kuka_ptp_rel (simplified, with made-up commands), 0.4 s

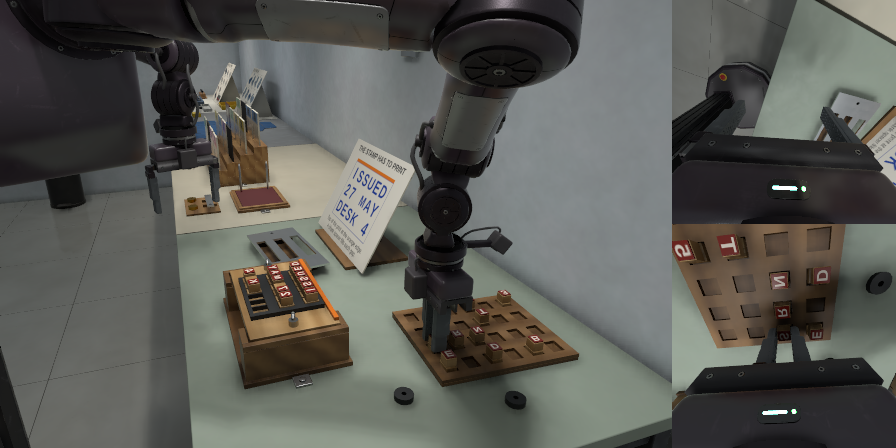R joints 84 57 -116 99 -59 -8 158, 428 -301 789, 0 0 -100, -46 -89 0, 19. L joints 94 69 -112 131 -75 -11 52, 330 256 891, 0 0 -100, 99 -13 0, 110. Torso joints 750. Base. Camera -87 -661 1203, 63 69 -36, 74 -67 -1

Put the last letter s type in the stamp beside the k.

R: PTP_REL {A1 0.67, A2 0.57, A3 0.37, A4 0.64, A5 -0.92, A6 0.20, A7 0.08}
R: GRIP(0.0)
